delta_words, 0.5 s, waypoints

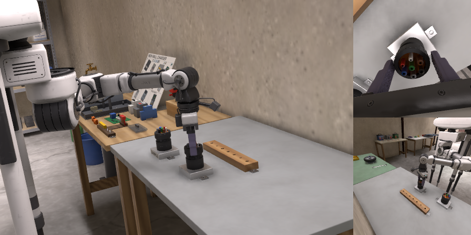R 1 461 1369, 1 100 0, -2 0 -100, 67. Base. Camera 1408, -3 25 97, 99 11 0

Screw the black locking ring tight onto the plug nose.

R left 1 up 1 ccw 56
